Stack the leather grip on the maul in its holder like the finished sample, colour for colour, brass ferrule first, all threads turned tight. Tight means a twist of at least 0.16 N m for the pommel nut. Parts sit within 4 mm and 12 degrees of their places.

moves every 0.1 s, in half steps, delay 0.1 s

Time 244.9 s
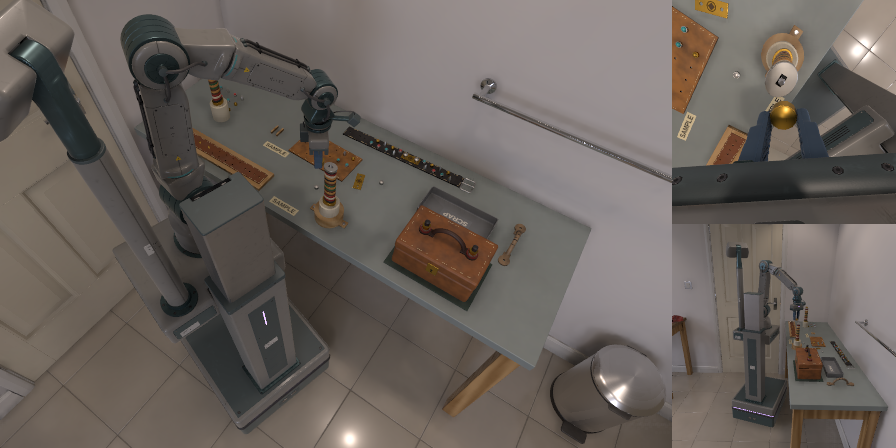C555 R495716450500600500505500400026e425615417

R500500500
R508500500
R525502500
R532502503
R532500503
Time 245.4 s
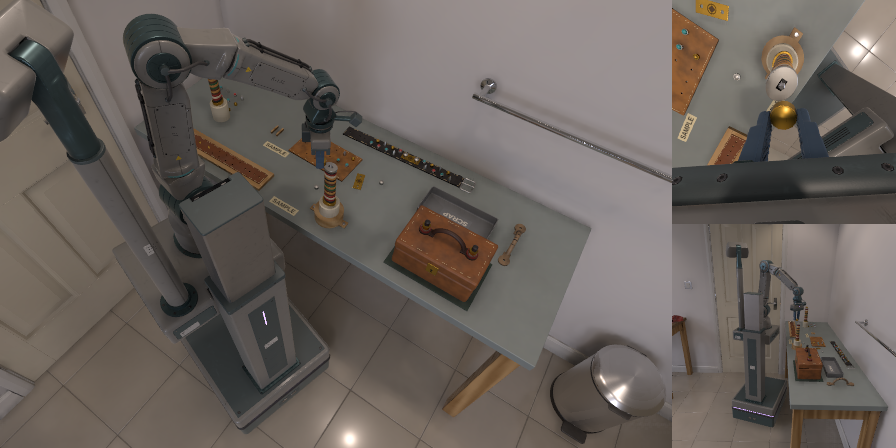C555 R497716450500600500505500400026e427615419

R525500500
R516500500
R508502500
hold
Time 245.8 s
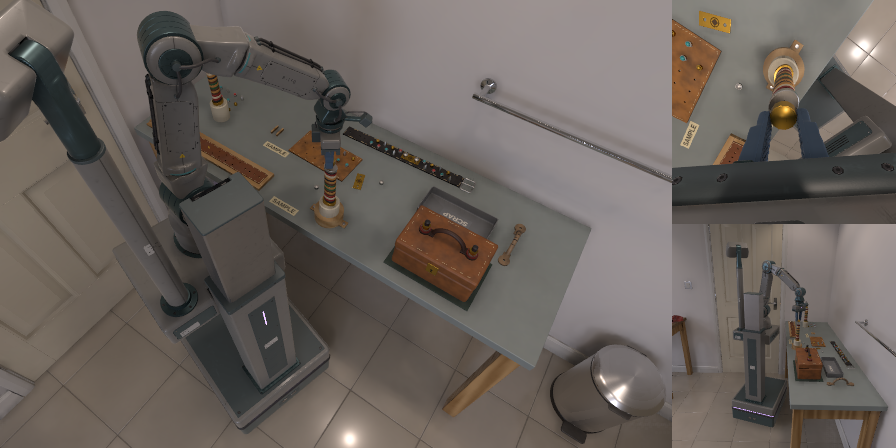C555 R502717450500600500505500400026e431616422

R500502500
hold
R500504500
R500506500
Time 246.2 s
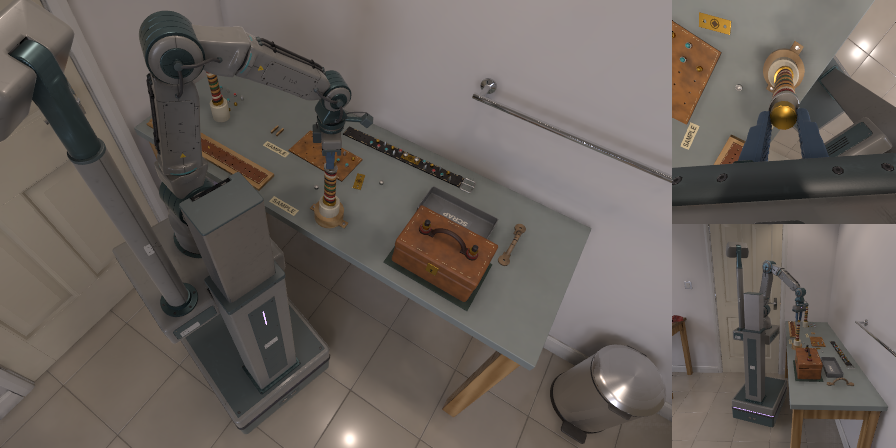C555 R502717450500600500505500400026e431616422

R500510500
R500510500
R500512500
R500512500498500499500
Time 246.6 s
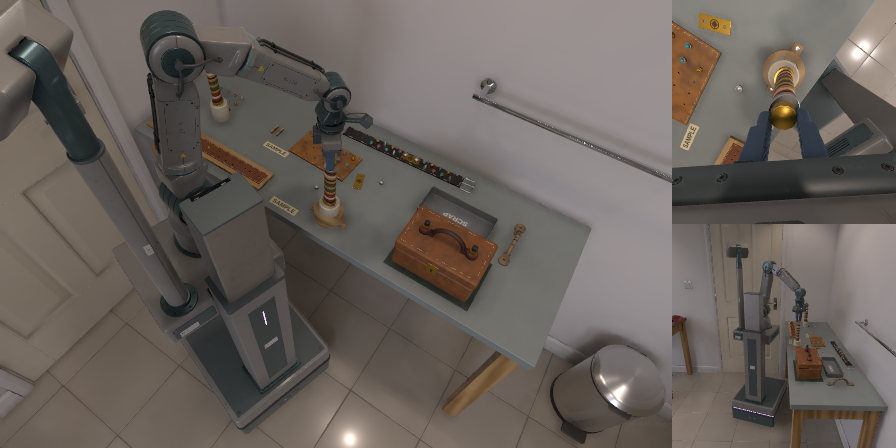C555 R502718450500600500505500400026e432616423

hold
hold
hold
R498502501500508500500
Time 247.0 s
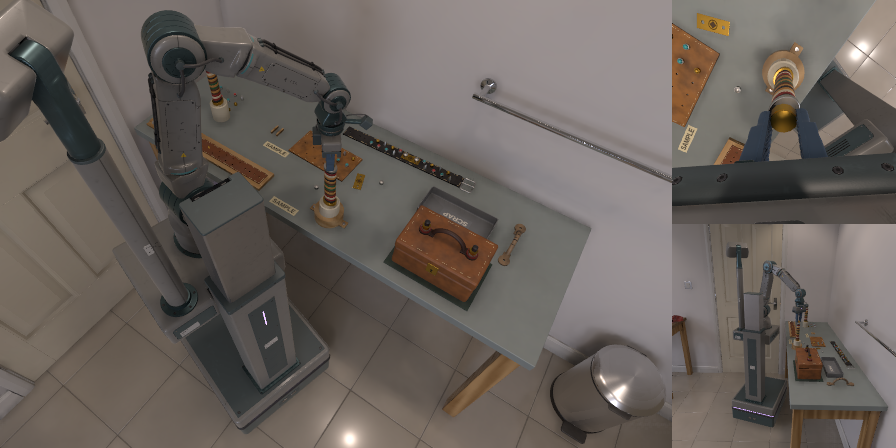C555 R503719450500600500505500400025e432616423

R498502501500546500500
R498502501500586500500
R500502500500610500500
R500502500500616500500
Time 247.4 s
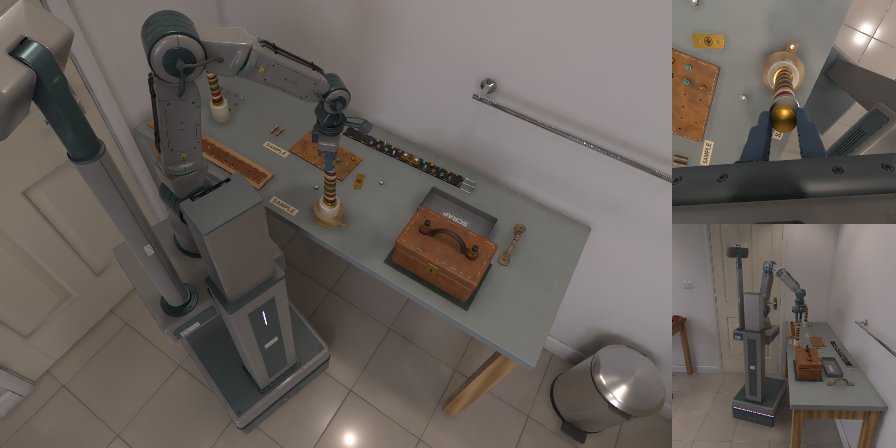C555 R502719451500600500476500403024e432616423

R498502499500616500500
R498502499498616499500
R498502499498616499500
R498502499500616500500
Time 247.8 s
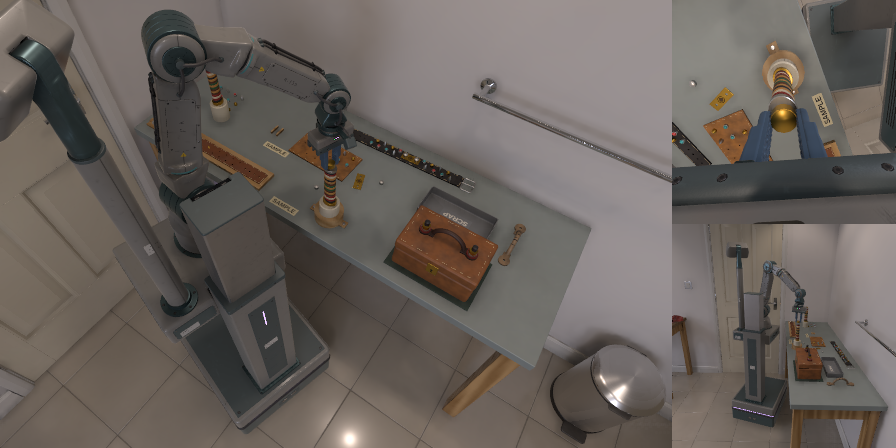C555 R503719451500600500413501451024e432616423

R498502499500616500500
R498502499500616500500
R498502499500616500500
R498502499500616500500
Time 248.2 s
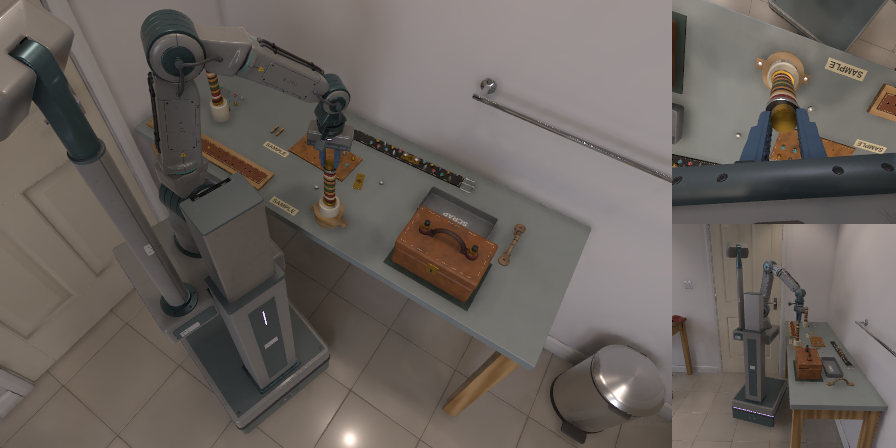C555 R502719451501600500404501529024e431616424

R498502499499616502500
R500502500498616501500
R500502500498616499500
R498502499498618499500
